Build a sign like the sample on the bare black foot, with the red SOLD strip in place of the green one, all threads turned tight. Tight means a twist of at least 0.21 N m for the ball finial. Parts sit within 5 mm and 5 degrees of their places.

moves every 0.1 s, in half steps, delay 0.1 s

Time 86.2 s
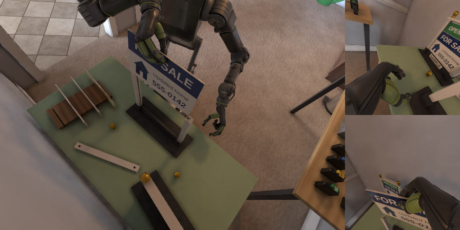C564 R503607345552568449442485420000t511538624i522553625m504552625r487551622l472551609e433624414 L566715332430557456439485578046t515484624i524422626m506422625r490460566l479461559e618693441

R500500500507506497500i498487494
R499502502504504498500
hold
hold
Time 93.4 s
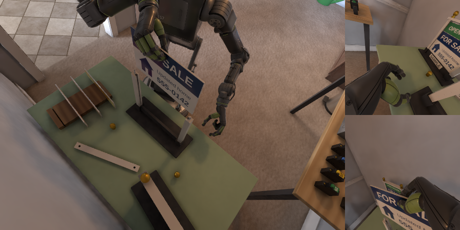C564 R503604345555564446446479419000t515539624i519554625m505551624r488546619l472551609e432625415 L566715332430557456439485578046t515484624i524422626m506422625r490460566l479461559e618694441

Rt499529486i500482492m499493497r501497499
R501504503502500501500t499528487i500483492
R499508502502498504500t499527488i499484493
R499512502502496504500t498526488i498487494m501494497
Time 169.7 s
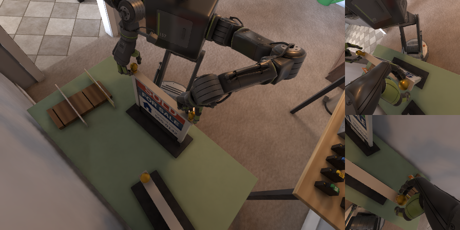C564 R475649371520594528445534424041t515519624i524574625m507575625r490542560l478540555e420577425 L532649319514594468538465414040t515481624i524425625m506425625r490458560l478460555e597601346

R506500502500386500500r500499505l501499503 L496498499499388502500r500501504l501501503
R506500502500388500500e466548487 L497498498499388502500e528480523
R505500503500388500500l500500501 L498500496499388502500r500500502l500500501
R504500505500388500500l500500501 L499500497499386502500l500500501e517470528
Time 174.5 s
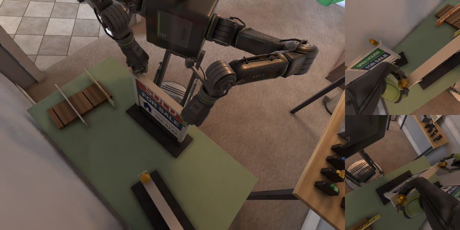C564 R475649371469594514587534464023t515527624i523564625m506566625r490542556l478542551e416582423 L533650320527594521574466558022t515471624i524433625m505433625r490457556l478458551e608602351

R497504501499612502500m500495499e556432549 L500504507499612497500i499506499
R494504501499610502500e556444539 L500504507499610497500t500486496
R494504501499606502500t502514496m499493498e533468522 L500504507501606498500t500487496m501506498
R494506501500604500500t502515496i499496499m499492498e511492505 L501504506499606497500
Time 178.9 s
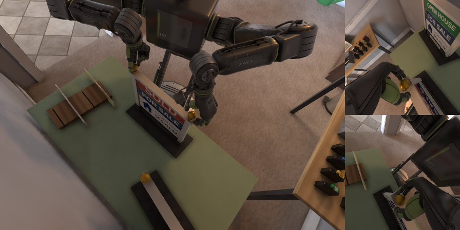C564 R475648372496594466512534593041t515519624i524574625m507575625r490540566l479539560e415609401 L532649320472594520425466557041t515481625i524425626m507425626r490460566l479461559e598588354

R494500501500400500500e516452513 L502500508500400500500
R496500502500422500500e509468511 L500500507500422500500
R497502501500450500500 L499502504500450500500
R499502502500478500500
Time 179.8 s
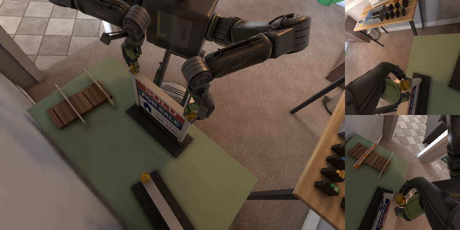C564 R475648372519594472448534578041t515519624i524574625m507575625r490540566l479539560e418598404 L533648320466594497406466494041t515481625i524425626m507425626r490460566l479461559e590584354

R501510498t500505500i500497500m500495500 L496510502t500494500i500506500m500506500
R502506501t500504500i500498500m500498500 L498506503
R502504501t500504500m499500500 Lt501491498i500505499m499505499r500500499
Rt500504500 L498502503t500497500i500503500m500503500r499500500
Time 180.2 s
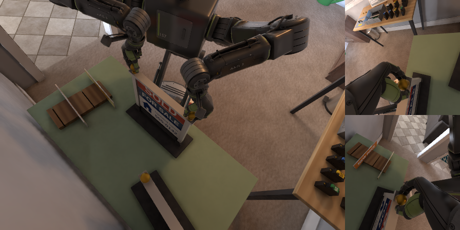C564 R475649371519594472448534578028t515524624i524567625m507567625r490540566l479539560e418598403 L532650320466594498406466494028t515475625i524432626m507431626r490460566l479461559e590584354

Rt500505499m500497499 Lt500493498i500504499m500504498r500500499
Rt501516495i499494498m500491497r500500498l501501498 Lt501487496i499506498m500507497r500500497l500500497
R501502503499514502500t502525492i498489497m500487495r500500497 L502502501502512501500t501485495i499506498
R501504503499536502500t501519494i498492498m500489496l501500497 L500502500500534500500t501487497r500500497
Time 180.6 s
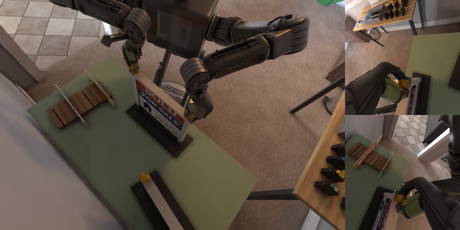C564 R475649371519594472448534578024t516527624i524565625m506567625r490540566l479539559e418598403 L532650320466594498406466494023t515472624i524435625m506433625r490460565l479461558e590584353

R502504504498562499500t501513496i499495499m500491497r500500497l500500497e499488509 L500502500499564502500t501486497m500507498r500500497l501499498
R502504504497590498500t502514496r500500497 L498502499499592502500t500485496i499506499m500508498l501499498
R503504502498608499500t502515496m500490497r500500497l500500498e493482522 L498502499500606500500r500500497l501499498
R504504501498612499500r500500497l500501498 L496502499500612500500t499487497i499505499m500507498r500499497l500500498
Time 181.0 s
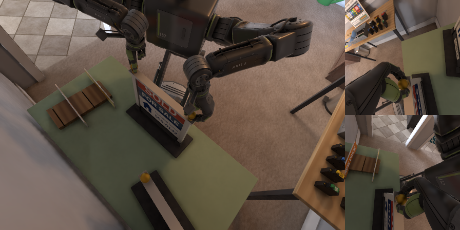C564 R475649371505594466486534593023t515527624i524564625m506566625r490540562l479540556e418597405 L532650320468594513413466535022t516472624i524435625m506433625r490460561l479460555e594587353

R504504501497614501500t502515496i499496499m500491497l500501498e490478529 L496502499500612500500t499489497i499504499m500506498l500500498e539524502
R503504499498614499500t502514496i499497499m499492497r500501497l500501498 L496502499500612500500t499491497i500503499m500505498r500499498l500500498
R503504499498612499500t502513496l500501498e488472540 L496502502500614500500t499492498i500502499m500504499l500499498e536528500
R501504498497612501500i499498499m500493497l500501498 L495502504500614500500t499493499m500503499r499499499
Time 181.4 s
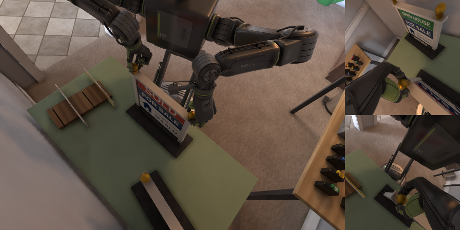C564 R475649371478594474560534572023t515527624i524564625m506566625r491540558l479541553e416593410 L532650320488594532467466588023t516472624i524435625m506433625r490459558l479460553e602593353

R500504500497614501500r499501499e493464546 L497502505500612500500t499491498m500504499r499499499
R500504500497614501500t502515496i499496499m500492497 L498502503500612500500t499490497i499504499m500505498r500499499
R498504499497612501500t503518495i499495499m500490497r499502499e510454550 L497502505500614500500r500498499e512528493
R498504499497612501500t503520494i499494498m500489496 L497502505500614500500t499491498i499503500
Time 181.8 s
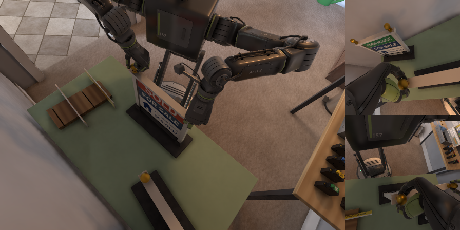C564 R475649371466594499594534503023t515527624i524564624m506566625r490541557l478542551e415586419 L532650320516594530544465583023t516472624i524435625m506433625r490458557l478459551e608600351

R497504501498612499500t503521494i499493499m500488496e533440551 L498502506500612500500t499489497i499504499
R497504501500612500500 L498502506500612500500t499488497m500506498
R496504499499612502500 L500502507500612500500e482516483
R494504501501608503500t502518495i499495498m500490496e549454530 L501502506498608499500i500504499
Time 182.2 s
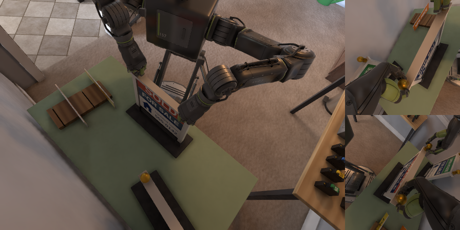C564 R475649371477594525565534432022t515528624i524564625m506566625r490542556l478542551e422574429 L532650320533594508591466522023t515472624i523435625m506433625r490457556l478459551e607606349

R495504504502604501500t502514496i499497499m500492497e523480513 L501502506498604499500t499489497
R495504504502606501500t502512497i499498499m500493497e505498496 L501502506499606497500
R495504504501608503500t502511498i499498500m500493498e496508485 L501502506499608497500
R495504504499610502500e490516472 L502502504499610497500
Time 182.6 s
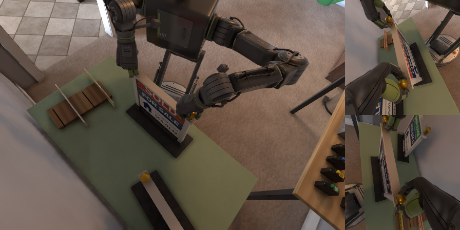C564 R475649371502594534497534406023t515527624i524564624m506566625r490542556l478542551e428568433 L532650320528594482580466451023t515472624i524436625m506433625r490457556l478459551e602608345

R495504504500612500500e488522463 L503502502498612499500
R497504505500614500500t502510498m500494498e513506470 L505502503498612499500
R498504506502614501500t502508498i500499500e528496473 L505502503498612499500
R500504507502614501500t502507498m500495498 L504502501498614499500e475480498
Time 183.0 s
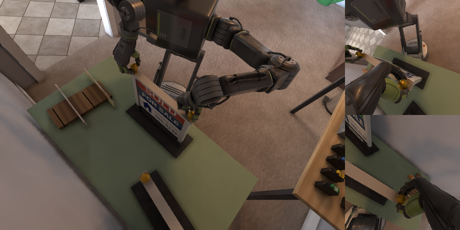C564 R475649371526594521429534439023t515527624i524564625m506566625r490542556l478542551e427571427 L532650320506594467518466408023t515472624i524436625m506433625r490457556l478459551e596610342

R500504507501606498500t502506498m500496498 L503502499498608499500e480458508
R500504507501586498500i499500500 L502502501498584499500e487454513
R501504506501560498500t502508498m500495498 L501502503498558499500
R501502503500530500500t502512497i499498499m500493498 L499502502498530499500
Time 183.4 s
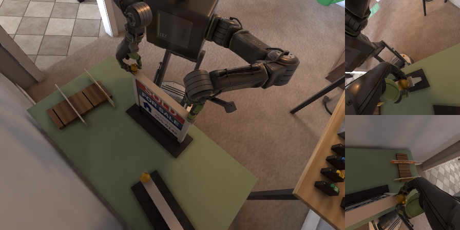C564 R475650371534594498406534504023t515527624i524564625m506565625r490542556l478542551e436567424 L532650320481594472450466421023t515472624i524436625m506433625r490457556l478459551e593604343

Rt502515496i499496498m500492497
Rt502516496i499495499m500491497
Rt502516496i499494499
Rt502517496m500490497
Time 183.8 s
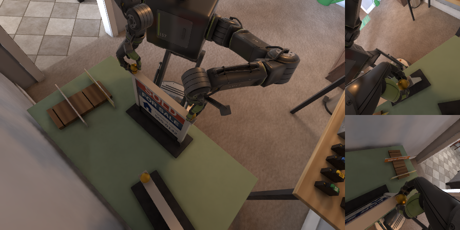C564 R475650371533594493407534517022t515528624i523564625m505566625r490542556l478542551e438566424 L532650320478594474439466428023t515472624i524436625m506433625r490457556l478459551e592604343

Rt501514496m500491497 Lm500505498
R501504503501482498500t501507498i500498499m500496498 L499502502499484502500t499495499i500501500m500502500
R500502500501460498500t500499500i500501500m500501500 L498502503499460502500t500501500i500499500m500499500
R498502499501430498500t500498500i500503500m500503500 L498500503499430502500t501503500i500497500m500498500e506490506
R499500497500404500500t499496500i500504500m500505500 L495500504500404500500t502504500i500495500m500495500
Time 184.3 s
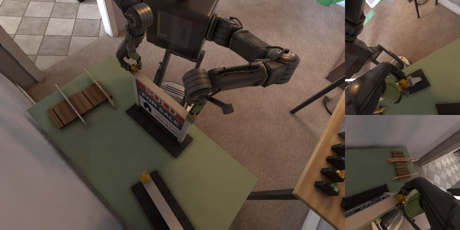C564 R475650371534594499406534504023t516527624i524565625m505566625r490542556l478542551e436567424 L532650320481594471450466420024t514473624i524436625m506433625r490457556l478459551e592604343

R501500498500392500500t499492500i500508500m500509500r500498502l500499501e443530510 L495498504500392500500t501508500i500491500m500492500r500501502l500501502e515488510
R501500498500388500500t499494500m501507500r500498506l500499503 L495498504500388500500t500506500m500494500r500502506l500502505
R503500499500388500500r500500505l500499503e442540507 L495496504499388502500m500497500r500501504l500501504e526488515
R504500501500388500500r500500503l501499505 L496498502499388502500r500503504
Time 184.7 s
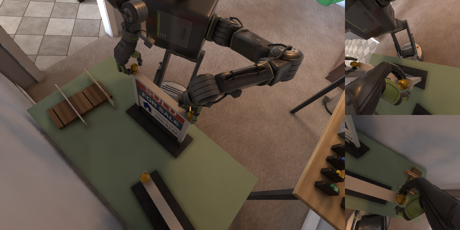C564 R475649371525594523430534437038t515520624i524573625m505574625r490541559l478541552e424574425 L532650320507594467519466408039t515480624i524427625m506425625r490458559l478460553e595602345

R506498502500388500500r500500502 L496498499501386503500r500502504l500500502e527482520
R504498501500388500500r500500502l500500503 L496498499502386501500
R504500501500386500500r500500502l500500502e464548488 L496498499500388500500e525478524
R505502503500386500500r500500502 L497500498500388500500r500499502l501500502
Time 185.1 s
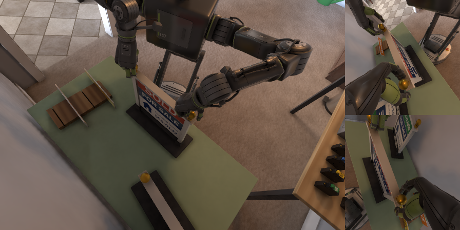C564 R475648371500594534500534406041t515519624i524574625m506575625r490541563l478540557e413585424 L532649320530594483582466453041t515481624i524426625m506425625r490461564l478460557e601599349

R506500506500388500500r500500502 L499500497499388502500e517470528
R504502508502388501500l501500501 L502500497499388502500
R504502508502388501500r500499501e494540470 L501500498500390500500l500500501e503460528
R502502508500390500500r500499501e500534467 L501500498502390501500
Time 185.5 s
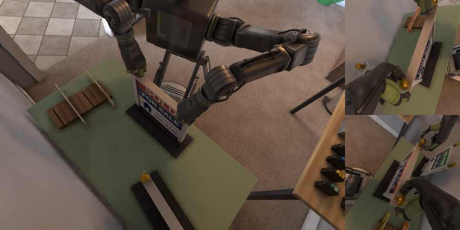C564 R475648371474594523570534437041t515519624i524574625m506575625r490541565l478540559e408596419 L532649320532594511589466530041t515482624i524426625m506425625r490460566l479460559e605593354

R500502507500392500500l500499501 L503500499499392502500l500501501e499484512
R499502509500392500500 L503502499500392500500e505518489
R500502507502392501500 L506504499500390500500e497518483
R498502506502390501500 L506500499500388500500e486502488
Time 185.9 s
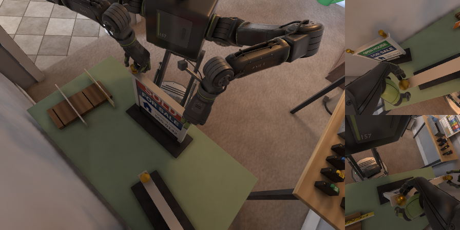C564 R475648371466594497594534508041t515519624i524574625m506575625r490540566l479539560e409603411 L532649320515594531540466585041t515482624i524426625m506425625r490460566l478461560e605591356

R496502507502388501500 L505500503500388500500
R493502507500386500500e522518467 L504500505500388500500
R493502507500388500500e522512471 L503500507499388502500e468486493
R494502506502388501500e522490481 L503500507499386502500
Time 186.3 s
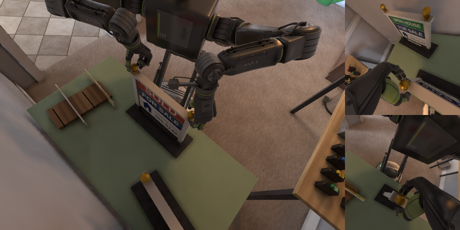C564 R475648371479594472557534575041t515519624i524574625m506575625r490540566l479539560e413608403 L532649320487594532464466587041t515482624i524426625m506425625r490460566l478461560e601589355

R494502501502388501500e524454499 L504502505502386501500
R494500501502388501500e522436514 L503502507502388501500
R494500501500400500500e515458510 L502502508500400500500
R494502501500422500500 L500500507500422500500
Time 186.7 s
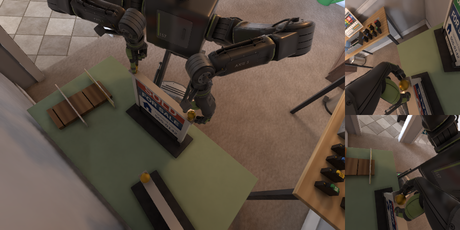C564 R475648371506594466483534592041t515519624i524574625m506575625r490540566l479539560e417602403 L532649320467594511411465531041t515482624i524426625m506425625r490460566l478461560e594586354

R497502501500450500500 L499500504500452500500
R499502502500478500500 L499502502500480500500
hold
R501502503 L501502503500500500500
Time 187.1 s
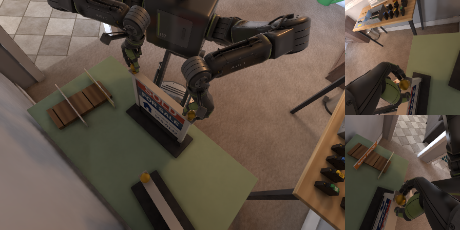C564 R475648371519594471448534578041t515519624i524574625m506575625r490540566l479539560e418601402 L532649320466594498406465494041t515482624i524426625m506425625r490460566l478461560e591584354

hold
R502504501t500505500i500491500m500495500 L499504504t500495500i500509500m500510500
R503508499e504492501 L498508503
Ri500496500m500495500 L498508503t500495500i500504500m500505500
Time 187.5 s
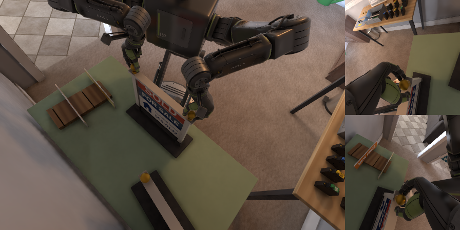C564 R475649371519594471448535578035t515521624i524569625m506573625r490540566l479539560e418602402 L532649320466594498406465494034t515479624i524430625m506430625r490460566l478461560e591584354

R499504502t500504500i500498500m500495500 L498506503t500496500i500502500m500502500
R501504503m500495500 Lt500496500m500501500
R501504503t500504500 Lt500496500
R501504503l500500499 Lt500491498i499503499m500505498r500500499l501500499
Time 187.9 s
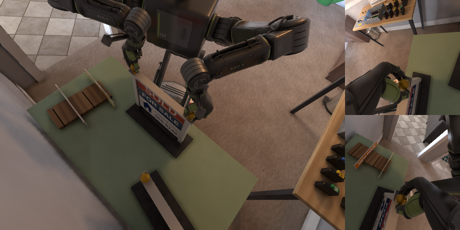C564 R475649371519594471448535578026t515526624i524566625m506566625r490540566l479539560e418601402 L532650320466594498406465494026t515475624i524434625m506434625r490460566l478461560e590585353

Rt501510498i499495499m500496498r500501498l501501498 Lt501481494i498508497m499509496r500500497l501500497
R501504503502514501500t501517495i499492498m500492497r500500497l501500497 L499502502500512500500t502478493i498510497m499511496
R501504503500536500500t501516495r500500497l501501497 L499502502500534500500t502482494i499508498r500500497l501500497
R502504501498562499500t502515496r500500497 L500502500500562500500r500500497l501499497
R503504502498590499500r500500497l501500498e497482515 L498502499500590500500t500483495r500500497
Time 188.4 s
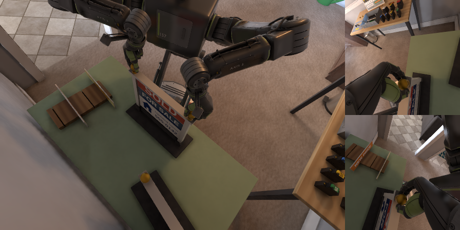C564 R475650371515594470457534584023t514527624i524564625m506566625r490540563l479539557e418601402 L532650320466594502406466505022t516472624i523436624m505434625r490460563l479461557e591585353

R503504502498608499500t502514497r500500497l500500498 L497502498500608500500t499484496i499507499r500500497l500500498
R504504501497614501500t502513497i499495499m500493498r500500497l500500498e491480525 L498502499500612500500t499485496i499506499m500510497r500500497l500500498e539522502
R504504501498614499500t502512497i499496499r500501497l500500498 L497502501500612500500t499486496m500509497l500500498
R504504501498614499500t502511497m500495498r500501497l500501498e485476533 L494502501500614500500t499488496i500504499m501507497r500499498l500499498e539526502
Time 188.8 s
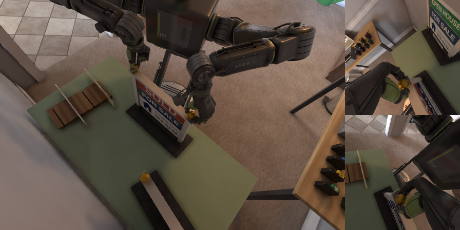C564 R475650371490594467525534591023t514527624i524564625m506565625r490540560l479540554e417597405 L532650320477594525434466567022t516473624i523436625m505435625r490460559l479461554e598590353

R503504499498614499500t502509498i499497500m500496499l500501498 L494502501502614501500t498490498i500503500m501506498
R501504498497614501500i500498500r500501498e488468543 L495502504502612501500t498492498i500502500m500505498r499499499l500499499
R501504498497614501500l500501499 L495502504500612500500m500505498r499499499l500499499
R500504500497614501500t503508498r500502499e495462547 L497502505500612500500t499493498i500501499m500504498e519528496
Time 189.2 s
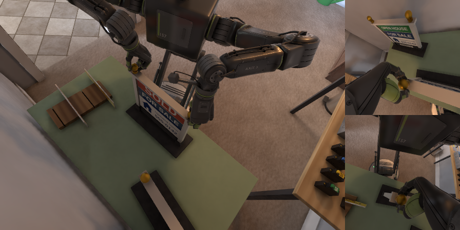C564 R475650371469594486584534541023t514526624i524564625m506565625r490541557l478541552e414592413 L532650320503594534506465594023t515473624i524436625m506434625r490459557l479460552e605596352

R498504499498614499500t503507499e503456550 L497502505500612500500t499494499i500500499r500498499l500499500
R497504498498614499500i499499500m499497499r500501501 L497502508500614500500t499495499r500499500
R497504498497612501500t503506499l501500501e523444549 L498502506501614498500t499492498i499502500m500506498
R496504499497612501500r500499502l501499501 L498502506501614498500t500488497i499504500m500507498
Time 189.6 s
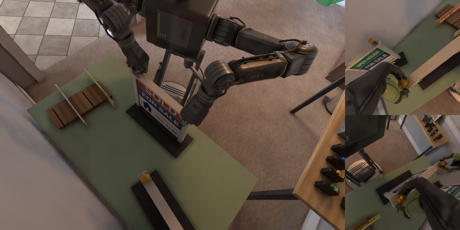C564 R475650371468594514587535464023t515526624i524564625m506565625r490543556l478542551e415584422 L532650320527594521574466558023t515473624i524435624m506434625r490458556l478458551e608603351

R496504502499610502500m500498500l500499502e551432546 L500502507500612500500t500487497m500508498r500499499e482516483
R496504502499608502500t502505499m500499500r500499502 L500502507500606500500t500488497
R496504502499606502500l500500501e554452526 L503504507498604499500t499490497i500502499m500506498
R494504501499606502500i500500499l501500501e526482508 L501504506499606497500t499492498m500505498
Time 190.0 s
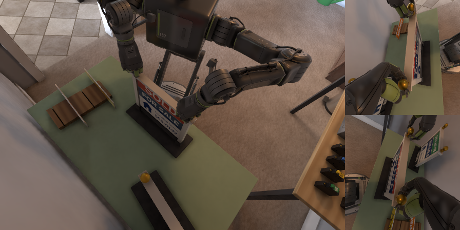C564 R475650371488594532533534412024t515526624i523564625m506565625r490542559l478541553e425571431 L532650320533594495593466485023t515473624i523436625m506434625r490457556l478458551e605607347

R493504503499608502500t502504499r499500501e502502489 L502504504499608497500t499494499i500501500m500504499
R493504503499610502500t502505499e490516475 L502502504499610497500t499493498i500501500m500504498
R495502504500612500500t502508499i500498500m500496499e490520465 L503502502499612497500t499492498m500505498
R498502503500614500500t502512497i499496499m500494498r500500499l500500499e512504472 L505504503499614497500
